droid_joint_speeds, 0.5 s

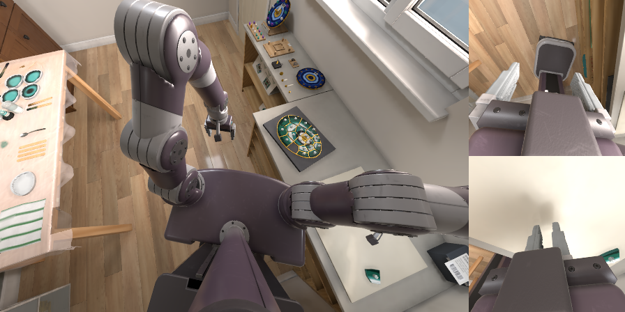R joints 87 19 60 82 2 20 -69, 79 -523 838, 1 1 -100, -36 -93 -2, 21. L joints -13 15 15 131 0 19 13, 326 126 965, 0 0 -100, 0 -100 0, 94. Torso joints 736. Base. Camera -4 8 1586, 36 6 -93, 17 -99 0

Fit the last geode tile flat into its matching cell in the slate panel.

[0.61, 0.46, -0.33, -0.49, 0.00, 0.37, 0.40, 0.78, 0.00, 0.00, 0.00, 0.00, 0.00, 0.00, 0.00, 0.00, 0.000, 0.000, 0.000, 0.000]
